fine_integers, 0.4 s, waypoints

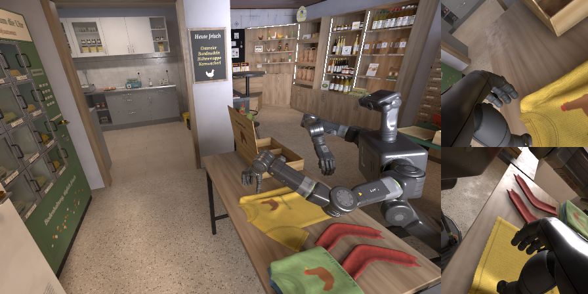R 310 18 941, 0 0 -100, -43 90 0, 58, tips 15 10 124, 21 83 125, 4 83 125, -13 83 122, -28 86 109. L 666 227 941, 0 0 -100, -55 83 1, 58, tips 15 -10 124, 21 -83 125, 4 -83 126, -13 -84 121, -27 -83 111. Base. Camera 596 1067 1543, 24 -88 -42, -97 -24 -6
30969,1839,94095,-6998,30605,-26,5785,1525,1031,12435,2063,8327,12505,421,8304,12524,-1257,8339,12206,-2752,8587,10905,66603,22673,94115,9073,-30061,-86,5784,1487,-1032,12435,2086,-8313,12550,415,-8319,12553,-1259,-8356,12144,-2684,-8267,11092,0,0,0

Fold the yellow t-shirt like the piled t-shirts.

25955,10228,93234,-6984,30613,-57,5791,1472,959,12381,2059,8346,12506,412,8363,12465,-1254,8359,12207,-2702,8556,10872,61414,31725,93270,8925,-30064,43,5813,1514,-967,12423,2063,-8282,12530,366,-8327,12566,-1255,-8361,12140,-2795,-8599,10965,-2,1,-1
